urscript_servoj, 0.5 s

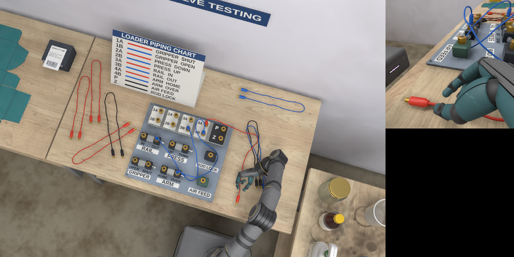R joints 26 51 20 75 18 102 -83, 398 -2 25, -73 1 -68, 1 100 0, 6, tips 13 26 104, 13 53 105, 5 37 62. Torso joints 495. Base. Camera 30 143 1957, 28 7 -96, 29 -96 2
servoj([0.4461, 0.8938, 0.3404, 1.3125, 0.3208, 1.7826, -1.4479])
rq_move(237)
set_thumb([0.013, 0.026, 0.104])
set_index([0.013, 0.053, 0.105])
set_middle([0.005, 0.037, 0.062])
set_torso([0.495])
set_base([0.000, 0.000, 0.0000])

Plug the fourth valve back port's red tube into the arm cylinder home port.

servoj([0.4563, 0.8391, 0.3509, 1.4473, 0.2770, 1.6853, -1.5491])
rq_move(236)
set_middle([0.005, 0.037, 0.063])
